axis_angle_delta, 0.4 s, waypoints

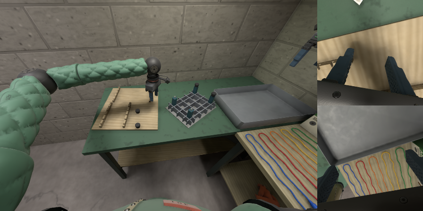R 624 -714 350, 0 0 -100, 0 -100 0, 110. L 693 7 113, 0 0 -100, -88 48 0, 52. Base. Head -2 43. Camera 144 -8 562, 72 -2 -69, -3 -100 0

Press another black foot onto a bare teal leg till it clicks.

right position: 0.0 0.0 0.0; rotation: -0.79 0.60 -0.14 0.1
left position: -4.2 11.3 -4.3; rotation: -0.03 0.31 -0.95 1.1
